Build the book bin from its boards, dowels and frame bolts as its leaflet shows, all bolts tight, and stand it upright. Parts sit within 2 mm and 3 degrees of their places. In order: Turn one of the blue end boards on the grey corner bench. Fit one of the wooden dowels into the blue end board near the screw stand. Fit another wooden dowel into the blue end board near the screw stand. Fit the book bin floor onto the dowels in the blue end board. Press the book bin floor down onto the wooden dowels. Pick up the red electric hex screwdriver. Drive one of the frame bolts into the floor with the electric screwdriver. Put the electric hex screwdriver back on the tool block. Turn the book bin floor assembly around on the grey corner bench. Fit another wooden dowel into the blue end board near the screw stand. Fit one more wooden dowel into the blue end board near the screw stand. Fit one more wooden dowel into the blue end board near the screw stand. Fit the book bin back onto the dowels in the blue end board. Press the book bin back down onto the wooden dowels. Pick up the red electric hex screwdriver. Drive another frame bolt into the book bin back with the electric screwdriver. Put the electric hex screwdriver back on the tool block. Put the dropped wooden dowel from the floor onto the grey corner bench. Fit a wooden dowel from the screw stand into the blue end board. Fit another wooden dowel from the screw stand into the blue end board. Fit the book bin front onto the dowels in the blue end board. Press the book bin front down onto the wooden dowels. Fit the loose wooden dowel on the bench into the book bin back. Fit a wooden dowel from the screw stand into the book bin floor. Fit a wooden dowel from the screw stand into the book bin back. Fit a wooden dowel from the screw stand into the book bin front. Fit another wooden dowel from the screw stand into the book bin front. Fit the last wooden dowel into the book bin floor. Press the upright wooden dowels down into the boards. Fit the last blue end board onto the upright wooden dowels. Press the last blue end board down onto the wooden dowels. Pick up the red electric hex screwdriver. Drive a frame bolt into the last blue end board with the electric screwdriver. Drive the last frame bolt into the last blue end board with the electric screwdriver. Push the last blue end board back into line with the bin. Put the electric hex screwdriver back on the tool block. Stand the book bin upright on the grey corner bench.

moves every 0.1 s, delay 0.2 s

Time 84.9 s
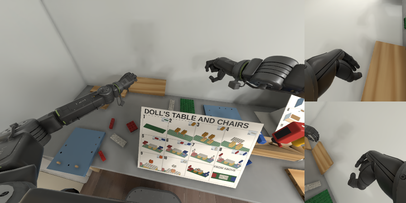C547 R561567352481587546466450580011t515523590i514556592m505537562r492534556l482533550e625538255 L474602388519553582431567473010t513474605i518452606m503451605r490450602l477449592e400588289

L519503512499487481500t501487495i499506497m500503499
L519503512499487480500t500502501i500498500m500499501
R499499499 L520503512500488480500i500495501
L520503512500488481500e565532492
L520504512499487481500e568525492
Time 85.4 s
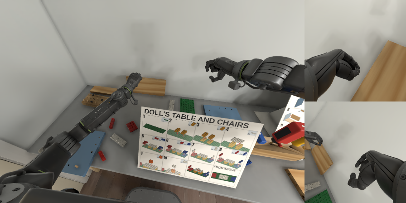C547 R561567353481586547466449579011t515523590i514556592m505537562r492534556l482533550e625538255 L482604394518550585459582461000t513464602i517455604m503455604r490451602l477449592e419606288

L519503511499488482500m500499500e565517494
L514502507500491487500e548509496
Lt500501500e526504498
hold
hold
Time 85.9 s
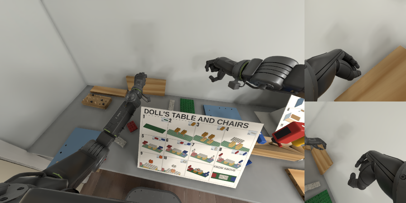C547 R561567353481586547466449579011t515523590i514556592m505537562r492534556l482533550e624538255 L489606399516546587489589455006t513469604i517451605m503451605r490451602l477449592e444616285

L499498499500500500500
hold
R499499499
hold
hold
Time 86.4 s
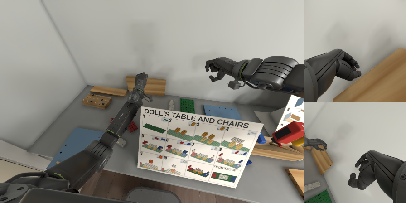C547 R561567353481586547466449579011t515523590i514556592m505537562r492534556l482533550e625538255 L490606400516546588492589455007t513470604i517451605m503451605r490451602l477449592e446617285

hold
hold
R498498499
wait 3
L499505505e507498503
L500510510e510495506
R499500499 L500513512e509493509
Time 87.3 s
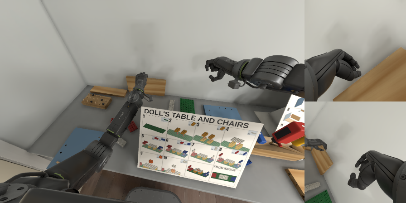C547 R560567353481586547466449579011t515523590i514556592m505537562r492534556l482533550e624538256 L490605400516546588492589455007t513470604i517451605m503451605r490451602l477449592e446617285

L501512510e505493509
L500509506e500494508
L500507503e497495507
Le497496505
hold
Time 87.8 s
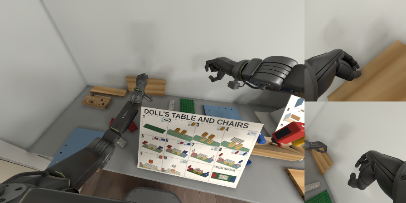C547 R560567353481586547466449579011t515523590i514556592m505537562r492534556l482533550e624538255 L491611404516545588492589455007t513470604i517451605m503451605r490451602l477449592e449615288

L499500499
hold
Lt500497500i500501500
Lt500493498i500503499m500502499
L499501499
L499503498r500505500l500505500
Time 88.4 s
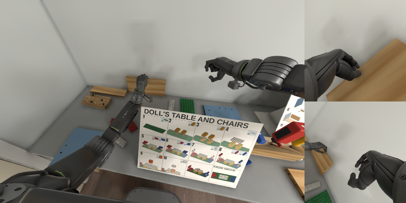C547 R560567353481586547466449579011t515523590i514556592m505537562r492534556l482533550e624538256 L491612405516545588492589455006t513469604i517451605m503451605r490451602l477449592e448614289

R499499499 L498503496r500506500l500506500
L498503493i500503499e494502497
L497502489r500503499e491504495
L497503487r500504498e489505493
L496503486e488505493
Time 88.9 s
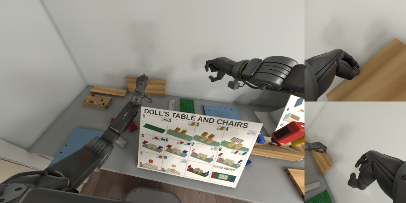C547 R560567353481586547466449579011t515523590i514556592m505537562r492534556l482533550e624538256 L490612403516545588492589456000t513464602i518451605m503451605r489453604l476454592e447614288

L497504486e488504493
L497504487e490504493
L497504490
L498504493r501503499
hold
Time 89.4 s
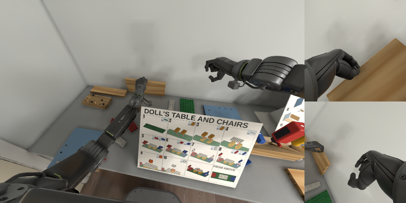C547 R560567353481586547466449579011t515523590i514556592m505537562r492534556l482533550e624538256 L490613398516545588491589456000t513463602i518452605m503451605r489453603l476455592e442617285

hold
hold
Lt500510502i500495501m500497501r500495500l500493500
Lt500516503i500488501m500490501r500489499l500489500
Lt500520502i500481500m500487500r500480498l500484500
L499500500t500516501i500480499m500482499r501487499l500483500
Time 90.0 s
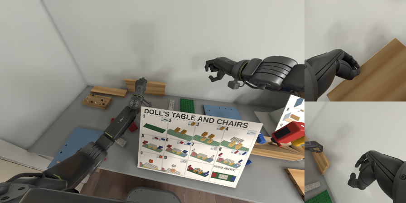C547 R560567353481586547466449579011t515523590i514556592m505537562r492534556l482533550e624538256 L489613396516545588491589456006t513467603i518449605m503449605r489451603l476452592e441617284

Li500491500m500490500r500490500l500489500
Li500499500m500496500r500497500l501494500
Lt500502499i500504500m500502500
Li500503500
hold
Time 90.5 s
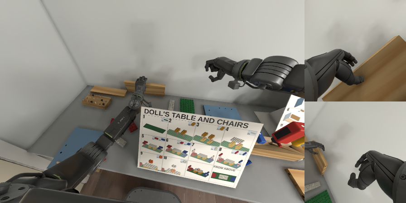C547 R560567353481586547466449579011t515523590i514556592m505537562r492534556l482533550e624538256 L489614396516546588492589455041t513486605i518432605m503433605r489434602l477433592e441617283

Lt500501500
hold
hold
hold
Lt500499500
hold
Lt500498501
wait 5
L499499500
Lt500499499
hold
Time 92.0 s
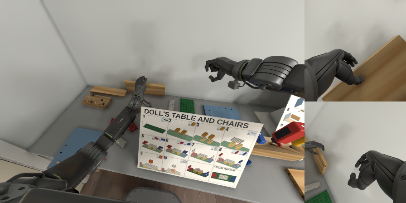C547 R560567353481586547466449579011t515523590i514556592m505537562r492534556l482533550e624538256 L489614396516546588492589455040t513487605i518434605m503434605r489434602l477433592e441617283

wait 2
L495499500495499501500t499500500
L491500501489499502500
L492501501484500502500
L495503501482501503500
L498507500481501503500
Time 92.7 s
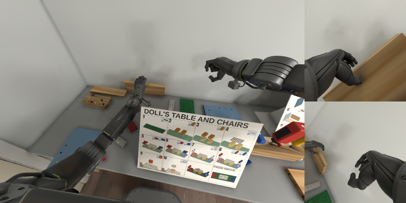C547 R560567353481586547466449579011t515523590i514556592m505537562r492534556l482533550e624538256 L487614397514552584491585449040t512487604i518435605m503434605r489434602l477433592e440617284

L499509500481500504500
L500511501481500504500t500499500
L500512502481500504500t501499500
L500513504481500503500
L500514505481500503500
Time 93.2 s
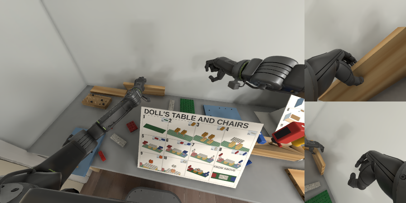C547 R560567353481586547466449579011t515523590i514556592m505537562r492534556l482533550e625538256 L487618397512572569488570429040t512487604i518435605m503434605r489434602l477433592e431608292

L501514506483501503500
L501513506485501502500
L501508503490500502500
L500503501495500501500
hold
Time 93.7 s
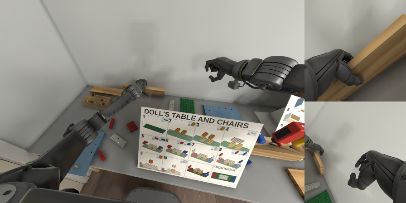C547 R560567352481586547466449579011t515523590i514556592m505537562r492534556l482533550e625538255 L487625399508589546484546413040t513487604i518435605m503434605r489434602l477433592e432601299

hold
hold
Li500505500m500505500r500505500l500504500
Lt500501500
Li500505500l500504500
Li500505500m500505500r500504500l500504500
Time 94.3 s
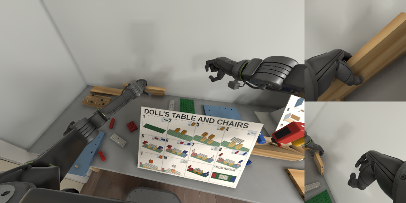C547 R560567352481586547466449579011t515523590i514556592m505537562r492534556l482533550e625538256 L487626399508590543484544412038t513487604i518437605m503437605r489436602l477435592e432599301

Li500505500m500505500r500504500l500504500
Lt500499500i500505500r500504500l500504500
Lt500499500i500505500m500505500r500504500l500505500
Li500505500m500505500r500504500l500505500
Li500505500m500505500r500504500l500505500
